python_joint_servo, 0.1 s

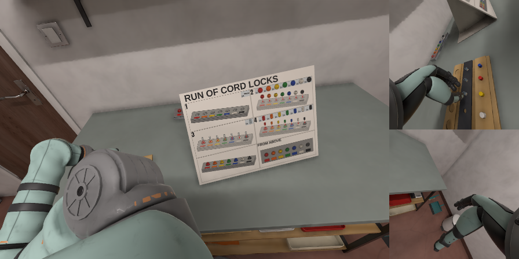R joints 107 83 -68 132 -128 100 -134, 427 -187 278, 0 0 -100, 100 0 0, 81, tips 13 -10 103, 18 89 104, 3 90 105. L joints -54 2 78 126 116 -92 -13, -28 526 51, 0 0 -100, -92 -38 -1, 12, tips 13 -27 104, 20 -52 106, 6 -52 105. Torso joints 227. Base. Head 62 39. Camera 104 75 517, 26 69 -68, 88 -46 -13
right.servo_j([1.863, 1.440, -1.191, 2.311, -2.236, 1.745, -2.343])
right.gripper.move(0.081)
right.move_thumb(0.013, -0.010, 0.103)
right.move_index(0.018, 0.089, 0.104)
right.move_middle(0.003, 0.090, 0.105)
left.servo_j([-0.949, 0.030, 1.357, 2.196, 2.023, -1.608, -0.225])
left.gripper.move(0.012)
left.move_thumb(0.013, -0.027, 0.104)
left.move_index(0.020, -0.052, 0.106)
left.move_middle(0.006, -0.052, 0.105)
torso.move(0.227)
base.move(0.000, 0.000, 0.000)
head.move(1.091, 0.688)

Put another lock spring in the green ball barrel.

left.servo_j([-0.937, 0.019, 1.345, 2.189, 2.003, -1.608, -0.238])
head.move(1.089, 0.687)
